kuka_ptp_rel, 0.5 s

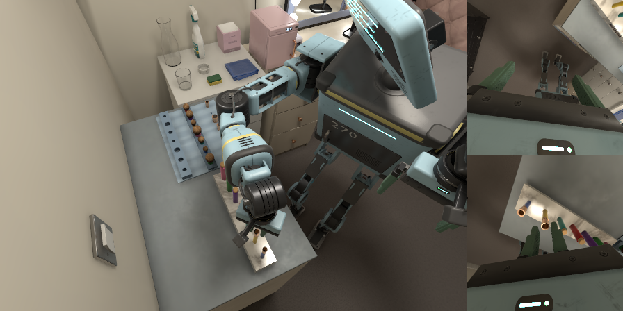R joints 115 14 -81 76 88 -99 42, 558 -51 150, 1 0 -100, 33 -94 0, 23. L joints 147 43 -83 114 126 -106 78, 362 180 343, 0 0 -100, 0 -100 0, 110. Torso joints 429. Base. Camera 758 58 818, -41 -40 -82, -69 73 -1

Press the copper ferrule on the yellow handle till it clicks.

R: PTP_REL {A1 -0.71, A2 0.25, A3 -0.16, A4 0.45, A5 -0.52, A6 0.48, A7 0.12}
R: GRIP(7.4)
